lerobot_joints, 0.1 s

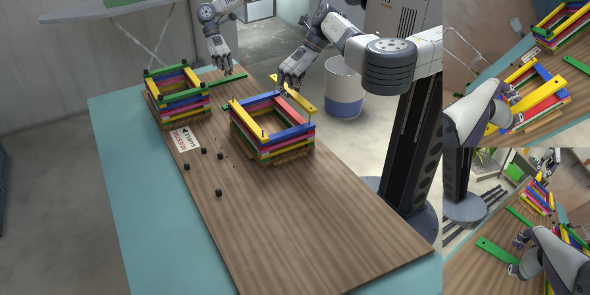R joints 59 83 -74 74 128 -80 -103, 420 -524 65, 0 0 -100, 9 100 0, 36, tips 15 21 124, 24 73 125, 6 72 125, -10 40 66, -21 39 59. L joints 91 3 -93 116 54 -98 106, 406 -105 164, 0 0 -100, -100 10 0, 19, tips 15 -29 124, 24 -63 125, 7 -63 125, -10 -42 56, -22 -41 51. Torso joints 672. Base. Camera 999 694 756, -31 -72 -63, -88 46 -10
{"right_j1.pos": 58.8, "right_j2.pos": 83.0, "right_j3.pos": -74.3, "right_j4.pos": 74.4, "right_j5.pos": 128.4, "right_j6.pos": -79.8, "right_j7.pos": -102.6, "right_grip.pos": 38, "right_thumb_x.pos": 15.0, "right_thumb_y.pos": 21.2, "right_thumb_z.pos": 123.9, "right_index_x.pos": 24.2, "right_index_y.pos": 72.8, "right_index_z.pos": 125.2, "right_middle_x.pos": 6.1, "right_middle_y.pos": 72.3, "right_middle_z.pos": 125.1, "right_ring_x.pos": -10.0, "right_ring_y.pos": 40.4, "right_ring_z.pos": 66.1, "right_little_x.pos": -21.0, "right_little_y.pos": 39.4, "right_little_z.pos": 59.4, "left_j1.pos": 90.8, "left_j2.pos": 3.0, "left_j3.pos": -93.1, "left_j4.pos": 116.0, "left_j5.pos": 54.0, "left_j6.pos": -97.6, "left_j7.pos": 105.9, "left_grip.pos": 19, "left_thumb_x.pos": 15.0, "left_thumb_y.pos": -29.2, "left_thumb_z.pos": 124.3, "left_index_x.pos": 23.6, "left_index_y.pos": -63.0, "left_index_z.pos": 125.1, "left_middle_x.pos": 6.5, "left_middle_y.pos": -62.8, "left_middle_z.pos": 125.4, "left_ring_x.pos": -10.0, "left_ring_y.pos": -42.0, "left_ring_z.pos": 56.1, "left_little_x.pos": -21.8, "left_little_y.pos": -41.2, "left_little_z.pos": 51.1, "t1.pos": 672.1, "forward.pos": 0.0, "left.pos": 0.0, "turn_left.pos": 0.0}

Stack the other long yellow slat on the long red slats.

{"right_j1.pos": 58.8, "right_j2.pos": 83.1, "right_j3.pos": -74.3, "right_j4.pos": 74.4, "right_j5.pos": 128.4, "right_j6.pos": -79.8, "right_j7.pos": -102.6, "right_grip.pos": 38, "right_thumb_x.pos": 15.1, "right_thumb_y.pos": 21.1, "right_thumb_z.pos": 123.9, "right_index_x.pos": 24.2, "right_index_y.pos": 72.8, "right_index_z.pos": 125.2, "right_middle_x.pos": 6.0, "right_middle_y.pos": 72.7, "right_middle_z.pos": 125.1, "right_ring_x.pos": -10.0, "right_ring_y.pos": 40.4, "right_ring_z.pos": 66.1, "right_little_x.pos": -21.6, "right_little_y.pos": 39.4, "right_little_z.pos": 59.6, "left_j1.pos": 90.8, "left_j2.pos": 2.8, "left_j3.pos": -93.6, "left_j4.pos": 115.6, "left_j5.pos": 53.7, "left_j6.pos": -97.4, "left_j7.pos": 105.2, "left_grip.pos": 4, "left_thumb_x.pos": 17.0, "left_thumb_y.pos": -48.9, "left_thumb_z.pos": 118.4, "left_index_x.pos": 22.3, "left_index_y.pos": -53.7, "left_index_z.pos": 122.3, "left_middle_x.pos": 5.5, "left_middle_y.pos": -52.4, "left_middle_z.pos": 121.3, "left_ring_x.pos": -10.1, "left_ring_y.pos": -42.2, "left_ring_z.pos": 55.9, "left_little_x.pos": -21.4, "left_little_y.pos": -41.3, "left_little_z.pos": 51.0, "t1.pos": 672.1, "forward.pos": 0.0, "left.pos": 0.2, "turn_left.pos": 0.0}
